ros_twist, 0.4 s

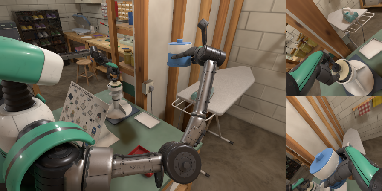R 625 -152 523, 8 93 -37, 100 -9 -1, 91, tips 15 -11 123, 20 95 126, 3 95 126, -13 93 122, -28 94 107. L 584 331 267, -1 1 -100, -100 10 1, 20, tips 14 -24 124, 15 -74 125, 6 -44 63, -10 -42 56, -22 -42 51. Base. Camera -12 -541 738, 61 61 -50, 71 -71 0

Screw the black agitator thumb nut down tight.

right_twist: {linear: {x: 0.000, y: 0.000, z: 0.000}, angular: {x: 0.00, y: 0.00, z: 0.00}}
right_gripper: {position: 0.076}
right_thumb: {thumb_x: 0.000, thumb_y: 0.000, thumb_z: 0.000}
right_index: {index_x: 0.000, index_y: 0.000, index_z: 0.000}
right_middle: {middle_x: 0.000, middle_y: 0.000, middle_z: 0.000}
right_ring: {ring_x: 0.000, ring_y: 0.000, ring_z: 0.000}
right_little: {little_x: 0.000, little_y: 0.000, little_z: 0.000}
left_twist: {linear: {x: 0.001, y: -0.002, z: 0.001}, angular: {x: 0.00, y: -0.02, z: 2.00}}
left_gripper: {position: 0.022}
left_thumb: {thumb_x: 0.002, thumb_y: 0.008, thumb_z: 0.000}
left_index: {index_x: 0.000, index_y: 0.000, index_z: 0.000}
left_middle: {middle_x: 0.000, middle_y: 0.001, middle_z: 0.018}
left_ring: {ring_x: 0.002, ring_y: 0.002, ring_z: 0.012}
left_little: {little_x: -0.003, little_y: 0.001, little_z: 0.003}
cmd_vel: {linear: {x: 0.000, y: 0.000}, angular: {z: 0.000}}
